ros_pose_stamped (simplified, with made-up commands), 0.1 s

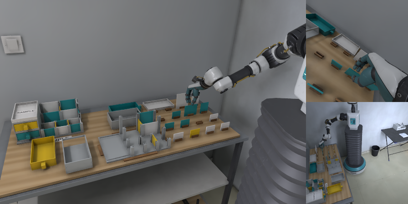R 332 -528 115, 12 6 -99, 50 -87 1, 17, tips 15 31 124, 23 63 126, 6 62 126, -10 40 66, -21 39 60. Base. Camera 535 656 692, 1 -90 -44, -100 -3 3
pose: {position: {x: 0.3318, y: -0.5275, z: 0.1155}, orientation: {x: -0.964, y: -0.257, z: -0.065, w: 0.012}}
gripper: {position: 0.0168}
thumb: {thumb_x: 0.0150, thumb_y: 0.0310, thumb_z: 0.1244}
index: {index_x: 0.0235, index_y: 0.0630, index_z: 0.1259}
middle: {middle_x: 0.0065, middle_y: 0.0624, middle_z: 0.1255}
ring: {ring_x: -0.0096, ring_y: 0.0401, ring_z: 0.0664}
little: {little_x: -0.0211, little_y: 0.0387, little_z: 0.0596}
base: {forward: 0.0000, left: 0.0000, turn_left: 0.000}

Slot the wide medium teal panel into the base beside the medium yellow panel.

pose: {position: {x: 0.3192, y: -0.5469, z: 0.1039}, orientation: {x: -0.975, y: -0.210, z: -0.067, w: 0.014}}
middle: {middle_x: 0.0065, middle_y: 0.0625, middle_z: 0.1255}
ring: {ring_x: -0.0097, ring_y: 0.0402, ring_z: 0.0664}
little: {little_x: -0.0209, little_y: 0.0386, little_z: 0.0596}
base: {forward: 0.0002, left: 0.0001, turn_left: 0.000}
